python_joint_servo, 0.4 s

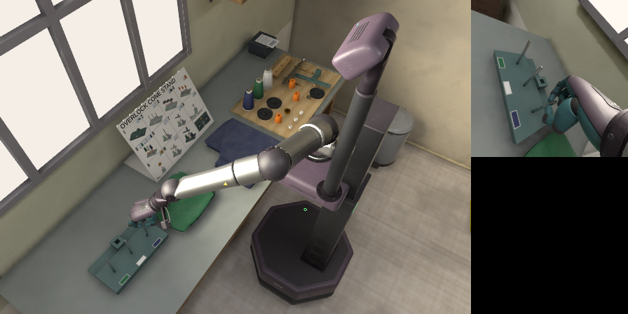R joints -84 68 -49 70 -115 -22 159, 451 585 105, 9 4 -100, 74 66 9, 1, tips 17 34 107, 19 56 108, 6 45 63, -11 43 56, -22 42 51. Torso joints 710. Base. Camera -175 949 1363, 33 -51 -79, -84 -55 1
arm.servo_j([-1.472, 1.180, -0.850, 1.229, -2.010, -0.384, 2.773])
arm.gripper.move(0.001)
arm.move_thumb(0.017, 0.034, 0.107)
arm.move_index(0.019, 0.056, 0.108)
arm.move_middle(0.006, 0.045, 0.063)
arm.move_ring(-0.011, 0.043, 0.056)
arm.move_little(-0.022, 0.042, 0.051)
torso.move(0.710)
base.move(0.000, 0.000, 0.000)

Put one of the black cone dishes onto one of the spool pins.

arm.servo_j([-1.486, 1.158, -0.882, 1.233, -2.023, -0.416, 2.788])
arm.gripper.move(0.008)
arm.move_thumb(0.017, 0.031, 0.107)
arm.move_index(0.017, 0.063, 0.108)
arm.move_middle(0.006, 0.044, 0.071)
arm.move_ring(-0.011, 0.042, 0.060)
arm.move_little(-0.021, 0.039, 0.058)
